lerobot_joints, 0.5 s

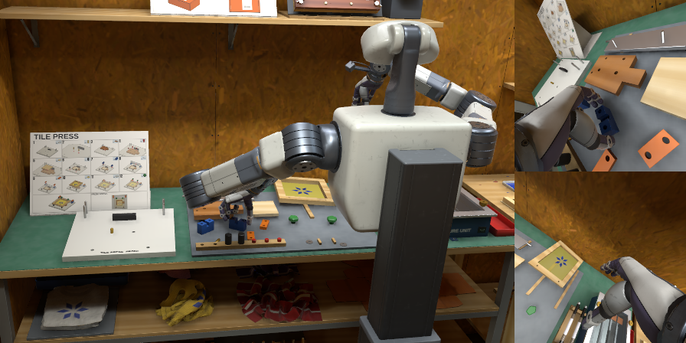R joints 91 33 -67 97 -119 94 -124, 612 -125 405, 0 0 -100, 100 0 0, 96, tips 15 -12 123, 21 106 124, 4 106 125, -13 107 122, -28 104 102. L joints 44 45 -66 99 22 -95 107, 540 307 47, 0 0 -100, -54 -84 0, 69, tips 15 -4 125, 24 -89 125, 7 -89 126, -10 -40 62, -22 -39 55. Torso joints 821. Base. Camera -1130 549 869, 92 -17 -36, -17 -99 4
{"right_j1.pos": 90.8, "right_j2.pos": 33.4, "right_j3.pos": -67.0, "right_j4.pos": 97.0, "right_j5.pos": -119.2, "right_j6.pos": 94.4, "right_j7.pos": -123.6, "right_grip.pos": 100, "right_thumb_x.pos": 14.9, "right_thumb_y.pos": -12.0, "right_thumb_z.pos": 123.1, "right_index_x.pos": 21.1, "right_index_y.pos": 105.6, "right_index_z.pos": 124.2, "right_middle_x.pos": 3.9, "right_middle_y.pos": 106.3, "right_middle_z.pos": 125.3, "right_ring_x.pos": -12.5, "right_ring_y.pos": 106.7, "right_ring_z.pos": 121.6, "right_little_x.pos": -28.2, "right_little_y.pos": 104.3, "right_little_z.pos": 102.2, "left_j1.pos": 43.8, "left_j2.pos": 45.5, "left_j3.pos": -66.0, "left_j4.pos": 99.5, "left_j5.pos": 22.3, "left_j6.pos": -94.8, "left_j7.pos": 106.5, "left_grip.pos": 72, "left_thumb_x.pos": 15.0, "left_thumb_y.pos": -4.5, "left_thumb_z.pos": 124.6, "left_index_x.pos": 23.6, "left_index_y.pos": -88.6, "left_index_z.pos": 125.4, "left_middle_x.pos": 6.5, "left_middle_y.pos": -88.7, "left_middle_z.pos": 125.6, "left_ring_x.pos": -10.0, "left_ring_y.pos": -40.3, "left_ring_z.pos": 62.3, "left_little_x.pos": -21.6, "left_little_y.pos": -38.9, "left_little_z.pos": 55.4, "t1.pos": 821.0, "forward.pos": 0.0, "left.pos": 0.0, "turn_left.pos": 0.0}

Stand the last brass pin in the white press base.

{"right_j1.pos": 90.8, "right_j2.pos": 33.4, "right_j3.pos": -67.0, "right_j4.pos": 97.1, "right_j5.pos": -119.2, "right_j6.pos": 94.4, "right_j7.pos": -123.6, "right_grip.pos": 100, "right_thumb_x.pos": 14.9, "right_thumb_y.pos": -12.0, "right_thumb_z.pos": 123.1, "right_index_x.pos": 21.1, "right_index_y.pos": 105.6, "right_index_z.pos": 124.3, "right_middle_x.pos": 3.9, "right_middle_y.pos": 106.3, "right_middle_z.pos": 125.3, "right_ring_x.pos": -12.6, "right_ring_y.pos": 106.7, "right_ring_z.pos": 121.6, "right_little_x.pos": -28.2, "right_little_y.pos": 104.3, "right_little_z.pos": 102.2, "left_j1.pos": 44.4, "left_j2.pos": 46.0, "left_j3.pos": -65.3, "left_j4.pos": 100.9, "left_j5.pos": 23.1, "left_j6.pos": -96.3, "left_j7.pos": 106.0, "left_grip.pos": 72, "left_thumb_x.pos": 15.0, "left_thumb_y.pos": -4.4, "left_thumb_z.pos": 124.6, "left_index_x.pos": 23.6, "left_index_y.pos": -89.3, "left_index_z.pos": 125.4, "left_middle_x.pos": 6.5, "left_middle_y.pos": -89.3, "left_middle_z.pos": 125.6, "left_ring_x.pos": -10.1, "left_ring_y.pos": -40.5, "left_ring_z.pos": 64.9, "left_little_x.pos": -20.5, "left_little_y.pos": -38.8, "left_little_z.pos": 59.3, "t1.pos": 821.0, "forward.pos": 0.0, "left.pos": 0.1, "turn_left.pos": 0.0}
